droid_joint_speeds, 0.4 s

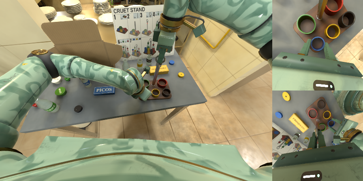R joints 101 26 -77 100 -132 129 134, 464 -87 207, 0 0 -100, -97 25 0, 7. L joints 84 19 -97 121 76 -89 89, 388 -30 37, 30 -29 -91, -70 -71 -1, 44. Torso joints 310. Base. Camera 145 3 470, 51 2 -86, 4 -100 0

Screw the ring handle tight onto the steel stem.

[-0.14, -0.03, 0.18, 0.01, -0.28, 0.26, 1.34, 1.00, 0.00, 0.00, 0.00, 0.00, 0.00, 0.00, 0.00, 0.69, 0.000, 0.000, 0.000, 0.000]
